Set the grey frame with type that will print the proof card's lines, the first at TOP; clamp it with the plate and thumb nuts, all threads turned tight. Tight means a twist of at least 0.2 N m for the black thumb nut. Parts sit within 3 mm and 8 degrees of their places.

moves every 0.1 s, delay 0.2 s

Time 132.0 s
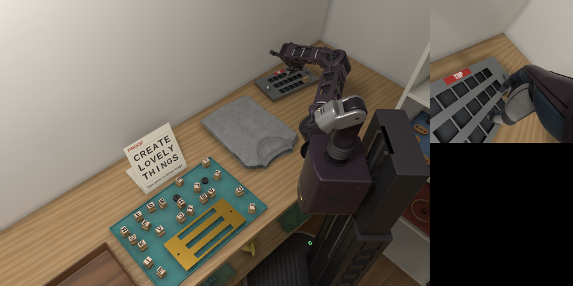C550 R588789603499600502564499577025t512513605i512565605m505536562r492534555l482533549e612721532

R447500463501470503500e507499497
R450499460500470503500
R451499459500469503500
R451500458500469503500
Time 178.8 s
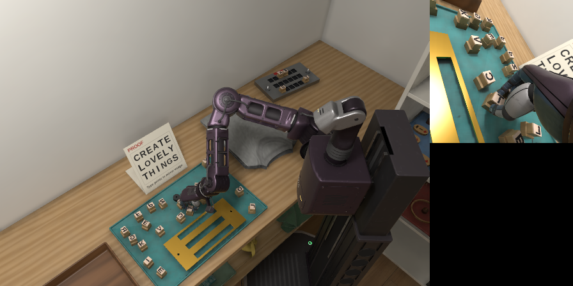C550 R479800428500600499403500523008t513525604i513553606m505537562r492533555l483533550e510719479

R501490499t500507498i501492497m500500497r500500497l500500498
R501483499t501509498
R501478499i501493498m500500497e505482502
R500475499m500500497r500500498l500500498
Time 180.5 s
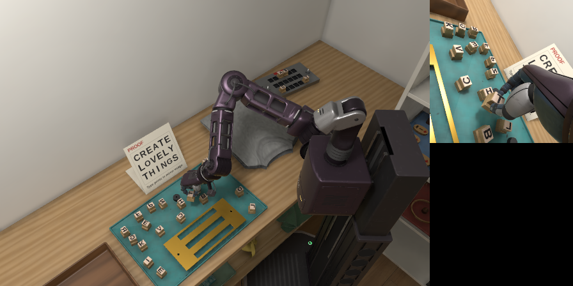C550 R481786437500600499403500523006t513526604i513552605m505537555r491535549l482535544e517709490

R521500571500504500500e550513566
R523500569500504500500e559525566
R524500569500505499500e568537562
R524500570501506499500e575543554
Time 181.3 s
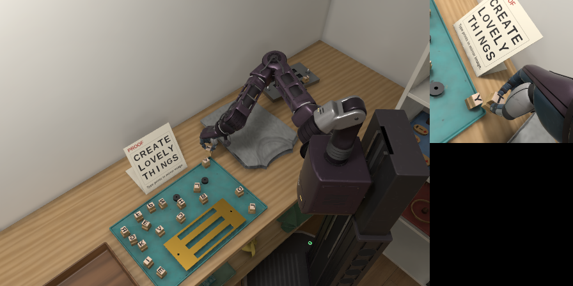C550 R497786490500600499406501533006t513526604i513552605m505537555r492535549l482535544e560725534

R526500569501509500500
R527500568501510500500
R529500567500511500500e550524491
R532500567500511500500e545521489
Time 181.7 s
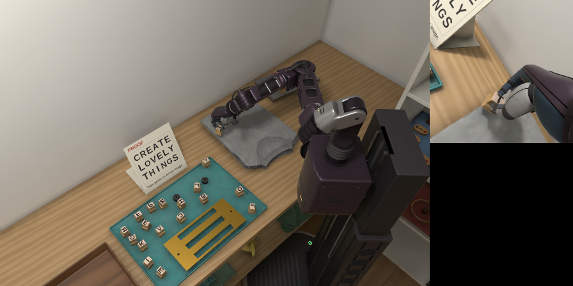C550 R507786517500600499410500544006t513526604i513552605m505537555r492535549l482535544e589739538

R534500565501510500500e537518488
R538500563501511499500e535515487
R542499559501511500500
R547500556501511500500
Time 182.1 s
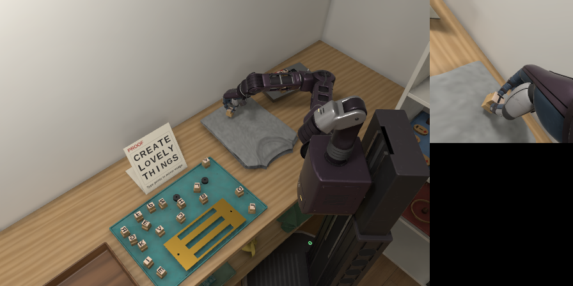C550 R520786543500600499417501556006t513526604i513552605m505537555r492535549l482535544e607747534

R550500553501511500500e527508486
R552500551501511499500e523507487
R552500550501511499500e518505489
R550500553501510499500e510501494
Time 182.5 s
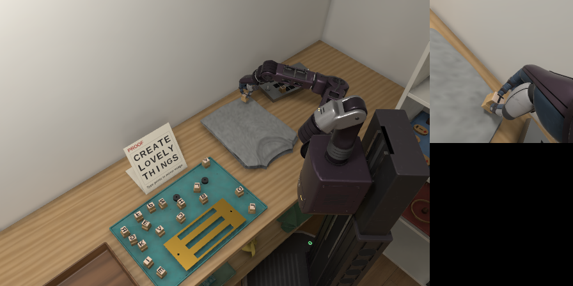C550 R538786566500600499426500568006t513526604i513552605m505537555r492535549l482535544e619751528

R546500557501510500500e501498500
R542501559500510500500e492495506
R539502558501510500500e485495510
R534504550501509499500e481496511
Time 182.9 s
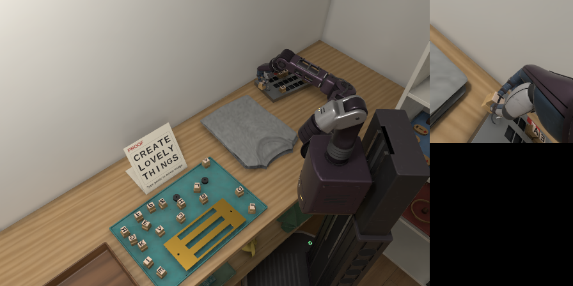C550 R558786586500600499436501577006t513526604i513552605m505537555r492535549l482535544e623752525

R527504540501507499500
R518504527501505499500
R510502517
R503501508
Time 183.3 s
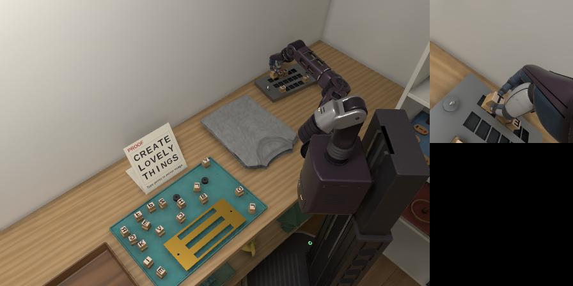C550 R573788606500600499446501584006t513526604i513552605m505537555r492535549l482535544e617750529

hold
hold
hold
hold
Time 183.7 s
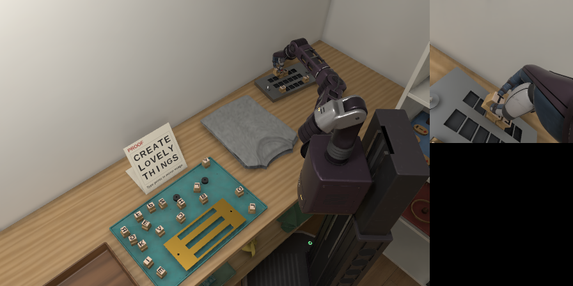C550 R576789611500600499447501585006t513526604i513552605m505537555r492535549l482535544e614749531

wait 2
R498499499
hold
R498499499
hold
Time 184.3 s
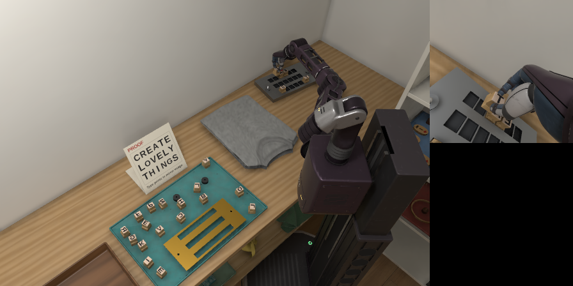C550 R575789611500600500448501585006t513526604i513552605m505537555r492535549l482535544e614749531

hold
R499503498501502500500
R500507498501503501500
R500512498
R500515498
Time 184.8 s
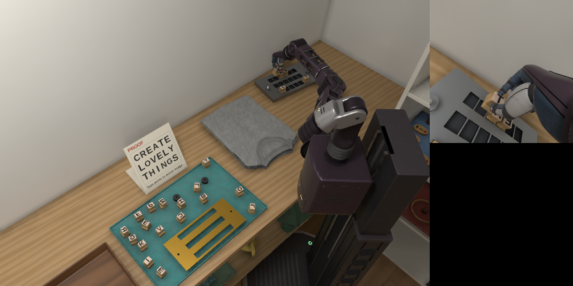C550 R575789611500600500448500585006t513526604i513552605m505537555r492535549l482535544e614749531

R499515499500501500500
R499513499
R499510499
R499507498
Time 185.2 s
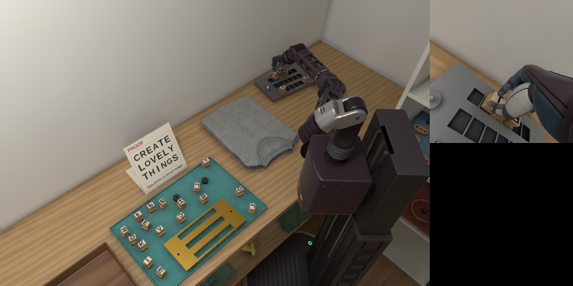C550 R575795611500600500450500587006t513526604i513552605m505537555r492535549l482535544e615752530

R500505499
R499503499
hold
hold
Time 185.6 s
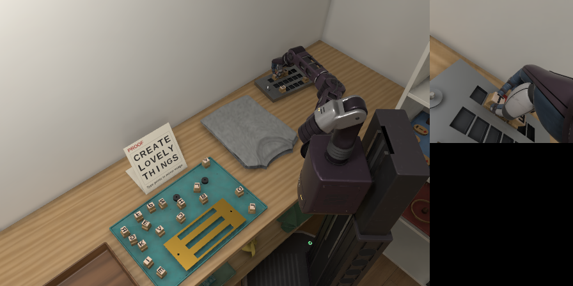C550 R575798611499600500451500587006t513526604i513552605m505537555r492535549l482535544e614753530

hold
R499499499t501504499i501497499
R499498499t500501500i500500501
R499495499t500498500i500502500
R499491499t500496500i500504500
R499484499t500490500i500510499m500500502r500500502l500500501
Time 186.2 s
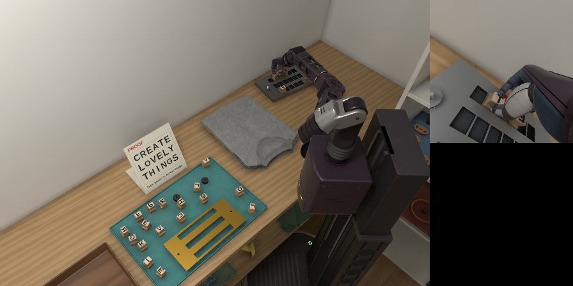C550 R575798611499600500451500587008t513525605i513553606m505537555r492535549l482535544e614753530

R499478498m500501503r500499504l500498502
R497477494500498500500t500495500m500499505l500499502
R493479488500496500500m500500505r500500503l501498503
R488483479500493500500m500499504r500500503
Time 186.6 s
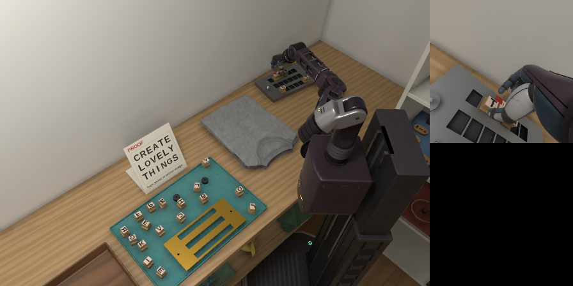C550 R575793611499600500451500587019t513517605i513561605m505537556r492535550l482535545e615751530

R481485468500490500500m500500503r500500502l501499502
R474484456500485500500r500500502
R467481446500482500500r500500501l500500501e514504492
R461479444499480500500l500500501
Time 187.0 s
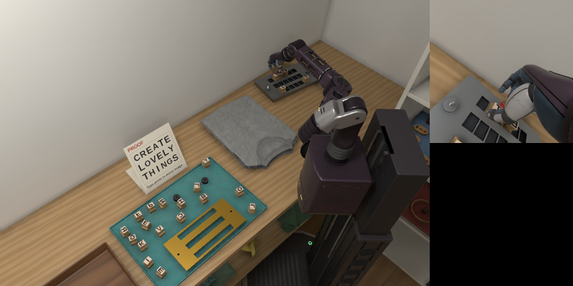C550 R570785602500600501442499581022t513516605i513563605m505537562r492534554l482532548e619750528

R456478446499479500500l500500501e502490501
R452478450499479500500l500500501e494484507
R452479455499480500500
R466485470499486500500
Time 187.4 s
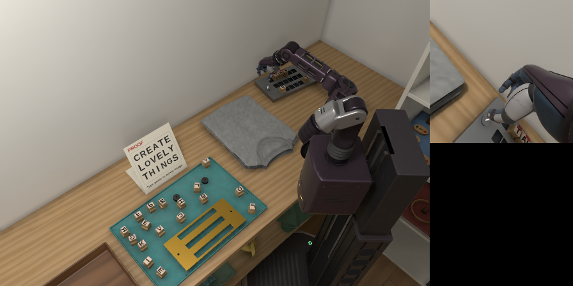C550 R555777582500600501423499563022t513516605i513563605m505537562r492534555l482532549e624749526

R484493486
hold
hold
R480491482500493501500e493489505
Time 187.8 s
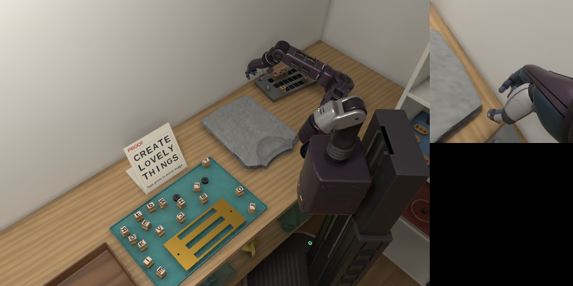C550 R544773573500600500414500551022t513516605i513563605m505537562r492534555l482532550e620745529

R461483466500485500500
R448477454500480500500
R448477454500480500500e466483515
R448478454500480500500e462483514
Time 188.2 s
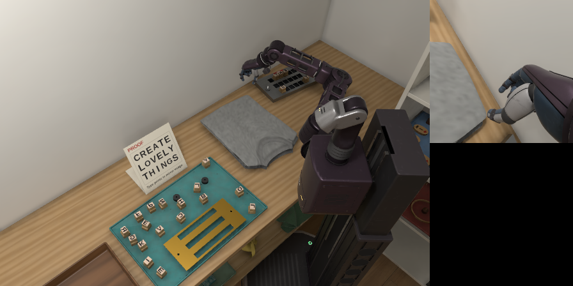C550 R535769565500600500408500540022t513516605i513563605m505537562r492534555l482532550e618742530

R448479453500479500500
R448479453500479500500
R449481454500480500500
R448482452500481500500
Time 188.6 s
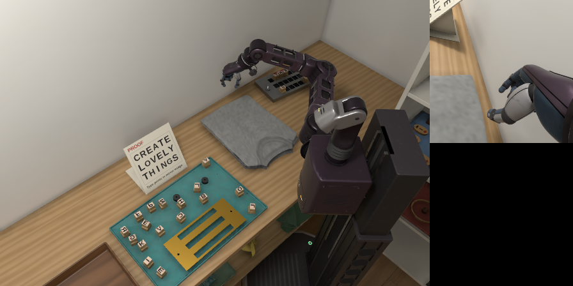C550 R515760547500600500401500513022t513516605i513563605m505537562r492534555l482532550e603736536

R449483451499481500500
R451485449499481501500
R453487448500481501500
R456489445500482501500e448488489
